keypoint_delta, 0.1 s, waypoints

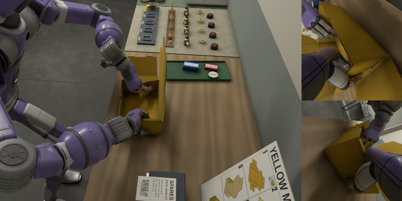R -16 788 627, 53 83 15, -9 -12 99, 7, tips 14 36 123, 21 58 124, 4 58 124, -13 57 121. L -17 779 835, 62 72 33, -22 -25 94, 0, tips 13 -38 124, 22 -52 126, 3 -51 124, -12 -50 120. Base. Camera 813, 1 71 70, 100 -1 0

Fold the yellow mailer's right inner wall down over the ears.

R500519499500498507501500493t502510497i500500500m500500500r500499500 L502510502502498502502498502t506469486i497520490m501505497r500500500 B501500500
